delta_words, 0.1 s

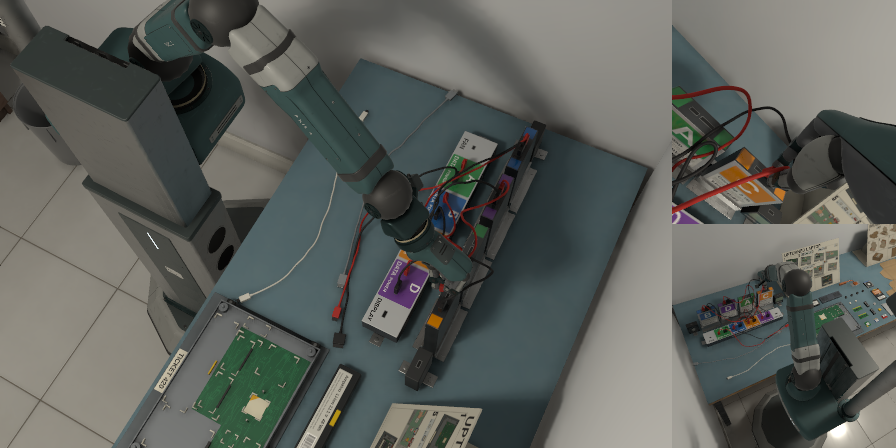R 95 1232 491, -6 99 -11, 86 0 -51, 0, tips 12 34 126, 17 52 126, 6 45 63. Base. Camera 1431, -7 89 45, 100 7 0

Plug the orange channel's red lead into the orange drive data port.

R left 28 down 6 away 4 tipaway 1 cw 2 open 1t503512497i501492497m500500502 B500500500
